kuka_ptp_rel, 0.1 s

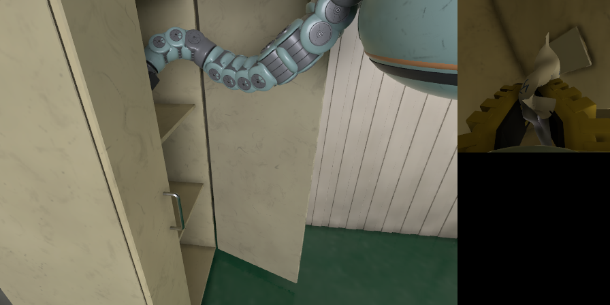R joints -50 16 19 18 -106 31 36, 562 396 1021, -16 77 -62, 21 -59 -78, 0. Torso joints 633. Camera -102 519 1195, 73 -50 -47, -58 -81 -4

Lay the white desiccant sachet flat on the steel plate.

PTP_REL {A1 -2.41, A2 0.75, A3 -0.54, A4 -1.14, A5 -2.58, A6 -0.37, A7 -1.20}
